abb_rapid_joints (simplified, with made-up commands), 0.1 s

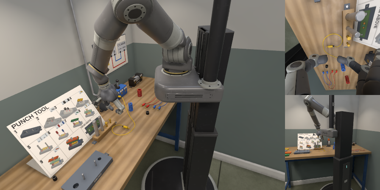R joints -67 53 -60 133 48 50 -20, 397 40 160, -11 -16 -98, 84 -55 0, 26, tips 0 -26 158, 30 125 157, 0 23 160, -30 124 157. Torso joints 960. Base. Camera 142 784 693, 11 -86 -50, -99 -9 -6
MoveAbsJ [-67.1,53.4,-60.2,133.5,48.2,50.5,-19.8], v10, fine, tool0;
g_MoveTo 25.6;
Set_thumb [0.0,-25.6,157.7];
Set_index [30.3,125.0,156.6];
Set_middle [0.0,23.3,159.9];
Set_ring [-30.3,124.4,156.8];
Set_torso [959.5];
Set_base [0.0,0.0,0.0];

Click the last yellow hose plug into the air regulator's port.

MoveAbsJ [-63.5,57.3,-58.7,133.1,52.6,53.6,-12.1], v200, fine, tool0;
g_MoveTo 26.1;
Set_thumb [0.0,-25.7,157.2];
Set_index [30.3,124.9,156.7];
Set_middle [0.0,23.4,159.8];
Set_base [-0.1,0.0,0.0];
